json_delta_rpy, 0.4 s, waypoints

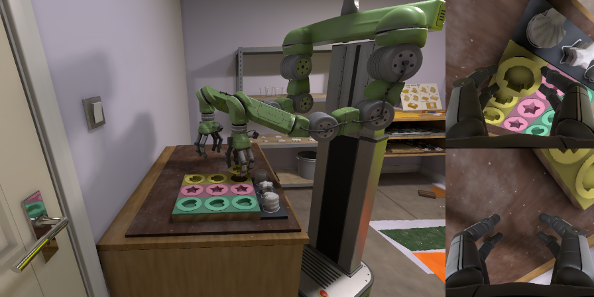R 498 -309 106, 0 0 -100, 98 21 0, 64, tips 19 -40 146, 18 40 146, -18 40 147, -18 -40 146. L 477 -105 90, -1 0 -100, 6 100 0, 69, tips 18 42 147, 18 -44 147, -18 -44 147, -18 43 147. Base. Camera 965 554 456, -50 -80 -33, -84 54 -3

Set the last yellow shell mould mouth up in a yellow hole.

{"right": {"position": {"x": 0.0, "y": 0.1, "z": -0.1}, "thumb": {"thumb_x": 0.0, "thumb_y": 0.3, "thumb_z": 0.0}, "index": {"index_x": 0.0, "index_y": 0.8, "index_z": 0.0}, "middle": {"middle_x": 0.0, "middle_y": 0.3, "middle_z": 0.0}, "ring": {"ring_x": 0.0, "ring_y": -0.3, "ring_z": 0.0}}, "left": {"position": {"x": -0.2, "y": 1.2, "z": -12.1}, "rotation": {"roll": 0.1, "pitch": -0.2, "yaw": -0.6}, "grip": 0.43, "thumb": {"thumb_x": -0.2, "thumb_y": -4.9, "thumb_z": -0.3}, "index": {"index_x": 0.0, "index_y": 3.9, "index_z": 0.0}, "middle": {"middle_x": 0.0, "middle_y": 4.4, "middle_z": -0.1}, "ring": {"ring_x": 0.0, "ring_y": -2.5, "ring_z": -0.1}}, "base": {"forward": 0.1, "left": 0.1, "turn_left": 0.0}}
